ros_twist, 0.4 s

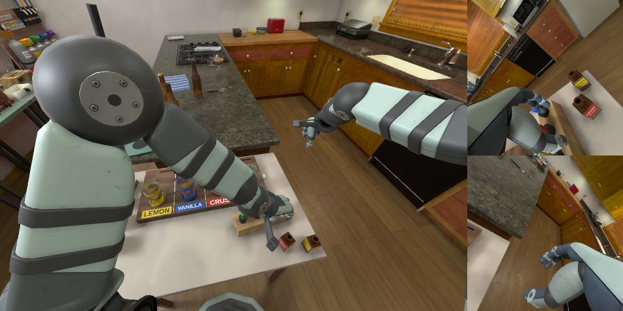R 637 -132 251, 0 0 -100, 100 1 0, 46, tips 12 10 104, 20 68 106, 6 68 106, -9 34 55. L 380 -60 142, 0 0 -100, -66 75 0, 49, tips 12 -8 105, 20 -70 105, 5 -70 105, -8 -34 55. Base. Camera 134 17 641, 68 16 -71, 22 -98 0

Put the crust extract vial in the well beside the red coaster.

right_twist: {linear: {x: 0.000, y: -0.002, z: -0.001}, angular: {x: 0.00, y: 0.00, z: 0.00}}
right_gripper: {position: 0.046}
right_thumb: {thumb_x: 0.000, thumb_y: 0.000, thumb_z: 0.000}
right_index: {index_x: 0.000, index_y: 0.000, index_z: 0.000}
right_middle: {middle_x: 0.000, middle_y: 0.000, middle_z: 0.000}
right_ring: {ring_x: 0.000, ring_y: 0.000, ring_z: 0.000}
left_twist: {linear: {x: -0.039, y: -0.111, z: -0.090}, angular: {x: 0.00, y: 0.00, z: 0.08}}
left_gripper: {position: 0.049}
left_thumb: {thumb_x: 0.000, thumb_y: 0.000, thumb_z: 0.000}
left_index: {index_x: 0.000, index_y: 0.000, index_z: 0.000}
left_middle: {middle_x: 0.000, middle_y: 0.000, middle_z: 0.000}
left_ring: {ring_x: 0.000, ring_y: 0.000, ring_z: 0.000}
cmd_vel: {linear: {x: 0.000, y: 0.000}, angular: {z: 0.000}}
